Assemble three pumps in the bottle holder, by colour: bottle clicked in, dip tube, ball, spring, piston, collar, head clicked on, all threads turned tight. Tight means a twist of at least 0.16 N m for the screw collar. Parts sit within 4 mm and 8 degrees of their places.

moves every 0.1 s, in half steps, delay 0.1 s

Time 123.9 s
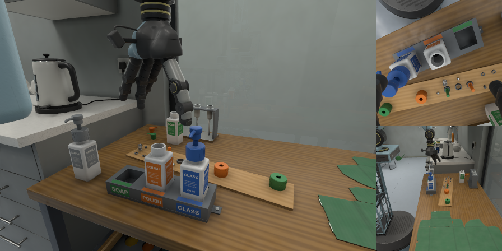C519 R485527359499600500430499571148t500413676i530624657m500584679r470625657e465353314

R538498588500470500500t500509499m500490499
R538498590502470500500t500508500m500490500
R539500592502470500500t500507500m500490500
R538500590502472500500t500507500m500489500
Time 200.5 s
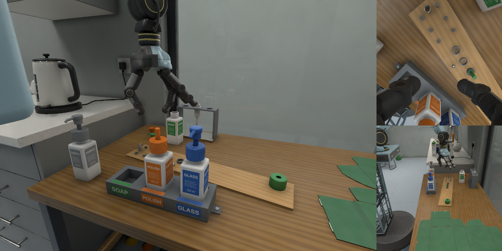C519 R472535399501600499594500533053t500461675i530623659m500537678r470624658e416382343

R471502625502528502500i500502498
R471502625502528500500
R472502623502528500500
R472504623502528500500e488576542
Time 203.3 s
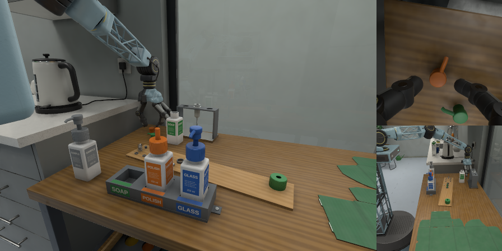C519 R455577474500600500596500474044t500464675i530625657m500532678r470624657e424457374

R500518500t500504500i500500501m500494499r500500501
R500506500t500500501i500502498m500504501r500501499
hold
Ri500501499
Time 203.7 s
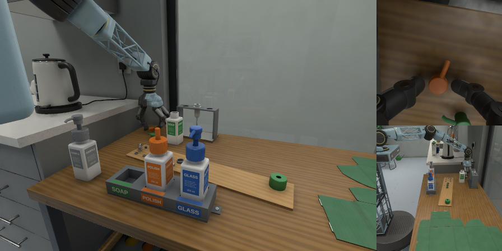C519 R455580474500600500596500474038t500467676i530623659m500529678r470624658e425461375

Ri500505496
Ri500505496
Ri500502498
hold
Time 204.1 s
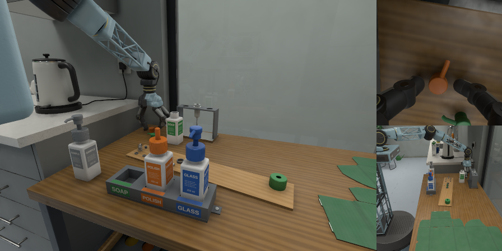C519 R455580474500600500596500474042t500466676i530625657m500531678r470624657e425461375

Rt500501500m500499500
Rt500505500m500496500
R500500502m500495500
Rt500505500m500495500
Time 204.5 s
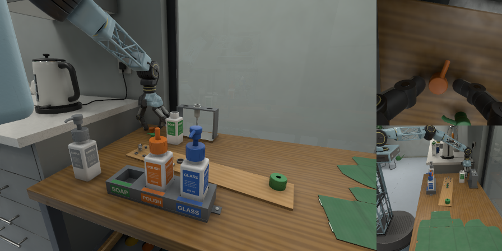C519 R455580475500600500596500474037t500469676i530622659m500529678r470624657e425461375

Rt500505500m500495500
Rt500505500m500495500
Rt500505500m500495500
Rt500505500m500495500
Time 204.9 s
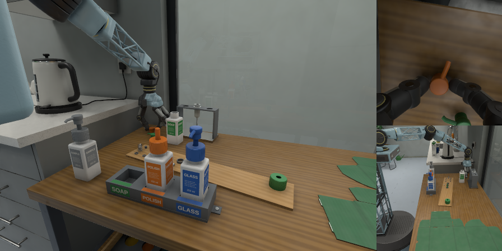C519 R455580475500600500596500474026t500474676i530622659m500523678r470624657e425461375

Rt500506498i500502498m500491497r500499501
Rt500514495i500499501m500478491r500494505
Rt500522490i500495504m500467483r500493506
R500482500t500522490i500492506m500466483r500492506
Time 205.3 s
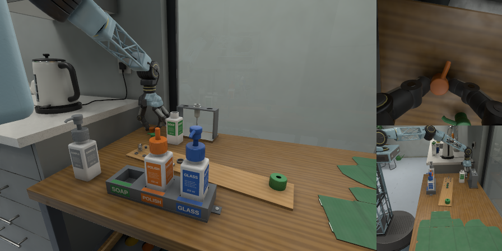C519 R455580475500600500596500474022t500476676i530621661m500521678r470621660e425461375

R500454500t500523490i500491507m500465483r500492506e488470498
R500418500i500492506r500492506e481448496
R500396498i500492505r500492505e477432491
R500382498i500496503r500492505
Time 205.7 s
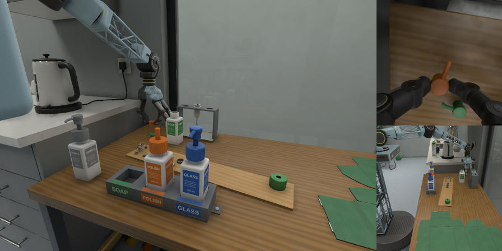C519 R455566475500600500596500474021t500477675i530609670m500521677r470610668e421451374

R500376500i500496502r500492505
R501374496i500496502r500492505
R501378490i500499500r500492504
R506396473498486500500e483422476
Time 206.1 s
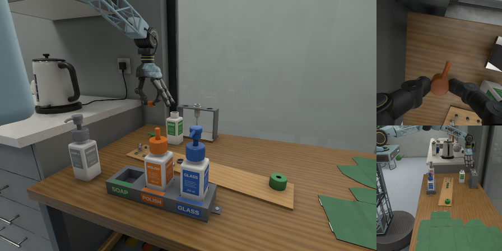C519 R455544474500600501596500474021t500477675i530601675m500521677r470602673e419438371

R512420454498464500500
R516452437498446500500r500496501
R516474427500436498500
R519490419500430498500
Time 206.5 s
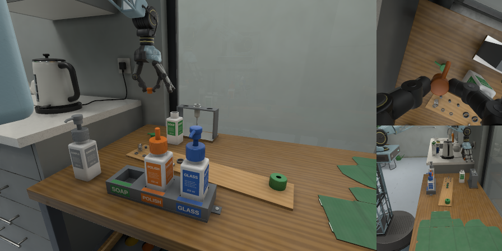C519 R458529464500600501600500501021t500477675i530601675m500521677r470595676e415420365

R518496413498426498500e493424463
R522498408498426498500e501426464
R522500406498426498500e511426462
R522498406498426500500e521426463
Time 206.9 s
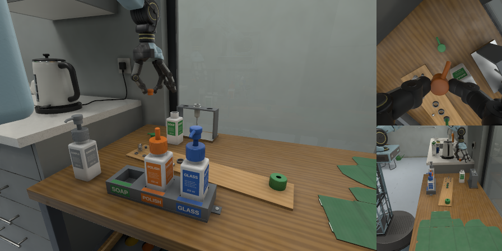C519 R462528446500600501586499551021t500477675i530601675m500521677r470594676e414403358

R522500406498424500500e527428462
R524500406500422498500e535428461
R523500404500422498500e541430458
R523498402498422498500e545434458
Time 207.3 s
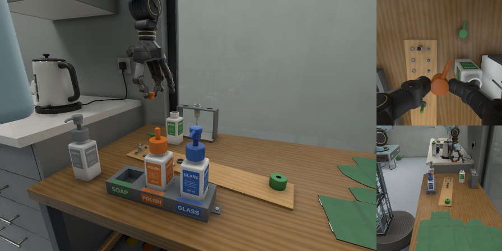C519 R467529424500600501540499592021t500477675i530601675m500521677r470594676e422384347

R523498402498422500500e551438459
R523498404498422500500
R523498404498422498500
R523500404498422498500
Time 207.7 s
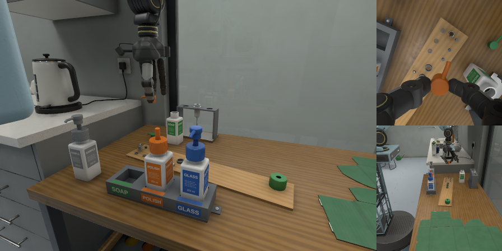C519 R471528406500600501491499600021t500477675i530601675m500521677r470594676e431374340

R521500402498422500500
R523500402498422500500
R523500404500422500500
R523500404500424498500
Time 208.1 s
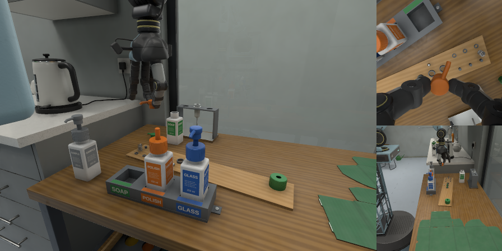C519 R475528386500600501439499579021t500477675i530601675m500521677r470594676e444363330

R523500404498424498500e550468455
R523500404498424500500e548472455
R522500406498424500500e552474453
R521502414498432500500e549478459
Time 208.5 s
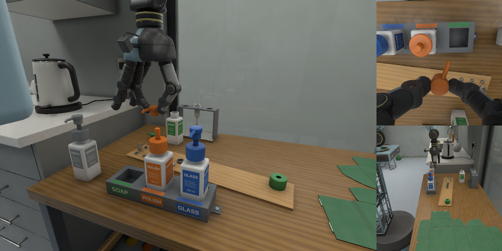C519 R480528366500600501406500535021t500477675i530601675m500521677r470594676e456356320

R516510437500450500500
R509514464500470500500
R504510485
R501502496498496498500
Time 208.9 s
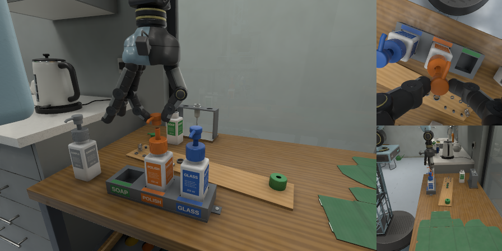C519 R482530355500600501400500504021t500477675i530601675m500521677r470594676e465353315

hold
hold
R500500500
hold
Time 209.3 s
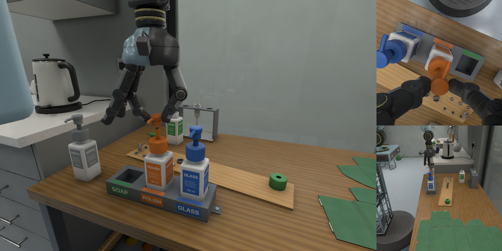C519 R482530355500600500400500503021t500477675i530601675m500521677r470594676e464354315

hold
hold
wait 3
R502506498
R503510495
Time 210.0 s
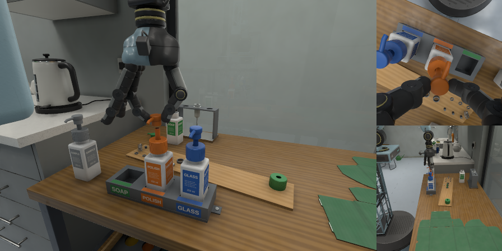C519 R482530355500600500400500503021t500477675i530601675m500521677r470594676e464353315

hold
hold
R500500500
R500504502
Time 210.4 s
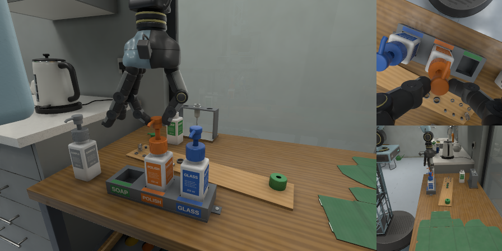C519 R483532354500600500400500503021t500477675i530601675m500521677r470594676e465354316

hold
R500504502
R500504500
hold
